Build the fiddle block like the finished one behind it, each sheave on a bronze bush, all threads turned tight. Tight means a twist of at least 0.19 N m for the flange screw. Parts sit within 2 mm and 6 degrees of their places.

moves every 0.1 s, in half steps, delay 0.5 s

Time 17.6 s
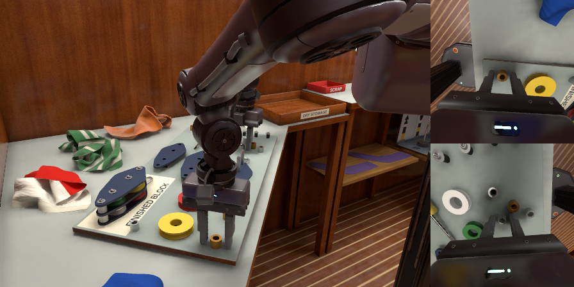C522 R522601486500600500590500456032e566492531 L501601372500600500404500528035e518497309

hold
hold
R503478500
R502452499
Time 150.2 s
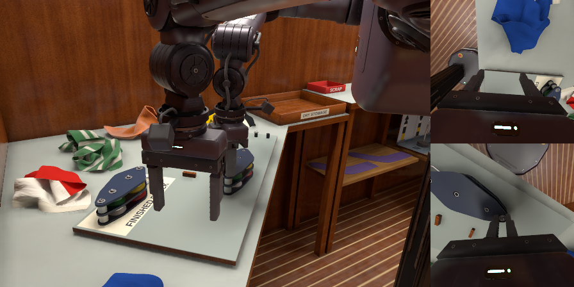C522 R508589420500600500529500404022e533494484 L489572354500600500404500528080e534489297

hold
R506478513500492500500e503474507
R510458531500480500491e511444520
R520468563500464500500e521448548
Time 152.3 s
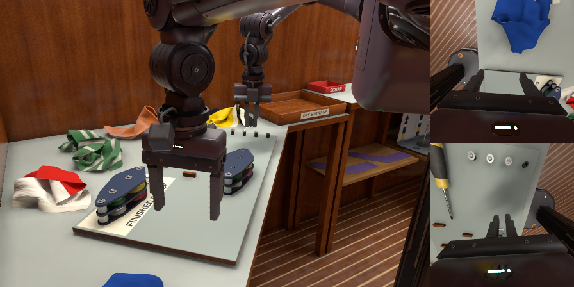C522 R530583494500600499600500502013e584483538 L489572354500600500404500528080e534489297

R502534506502492499500
hold
R500498497501500502500
R503498497
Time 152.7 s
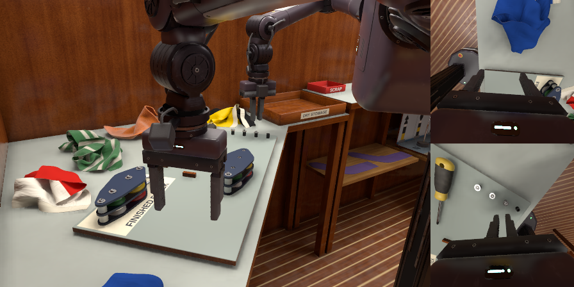C522 R536587515500600500592500538013e599490542 L489572354500600500404500528080e534489297

R504500499
R500508500
R499516498
R499518498
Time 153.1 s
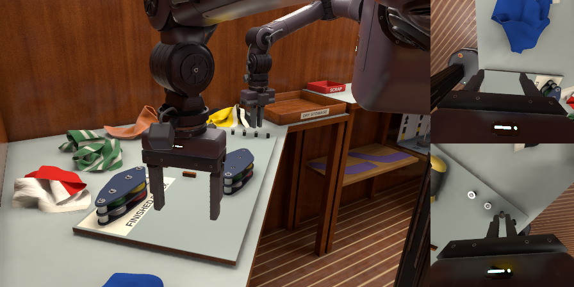C522 R536593516500600500590500543013e598493542 L489572354500600500404500528080e534489297

R502516499
R502510499
hold
hold
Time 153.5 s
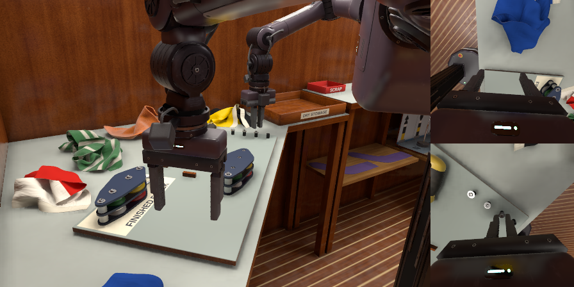C522 R536595516500600500590500543013e597494542 L489572354500600500404500528080e534489297

R503498500500500500487
hold
hold
hold
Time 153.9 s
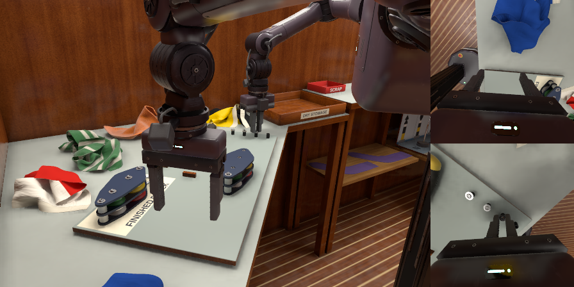C522 R536598516500600500590500543013e596494542 L489572354500600500404500528080e534489297

hold
hold
hold
hold
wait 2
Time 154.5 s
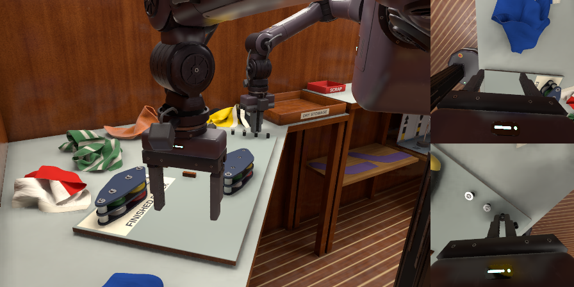C522 R536598516500600500590500543008e596494542 L489572354500600500404500528080e534489297

R500498497
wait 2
R500478497
R501456494498498501500
R496436480498494501500
R491432461500488500500
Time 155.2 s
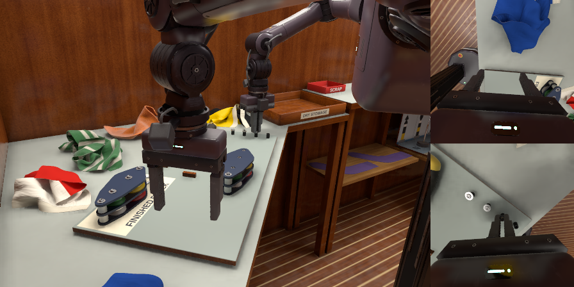C522 R536597516500600500590500543007e596494542 L489572354500600500404500528080e534489297

R481454433502482499500
R477484411502480499500
R473498401500478500500
R472498399498478501500
